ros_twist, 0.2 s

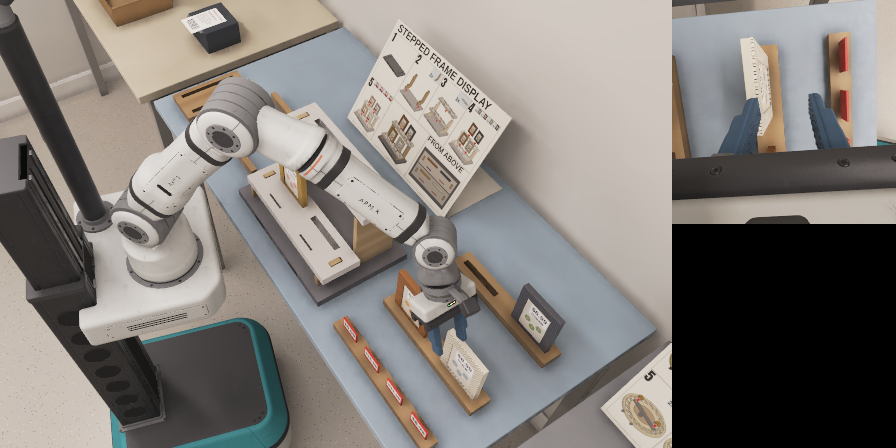R 546 -404 183, 10 -36 -93, -96 -28 0, 43. Base. Camera 205 -872 1252, 16 58 -80, 96 -27 0

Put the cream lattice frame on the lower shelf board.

twist: {linear: {x: 0.125, y: -0.002, z: -0.088}, angular: {x: 0.00, y: -0.03, z: -0.01}}
gripper: {position: 0.036}
cmd_vel: {linear: {x: 0.000, y: 0.000}, angular: {z: 0.00}}
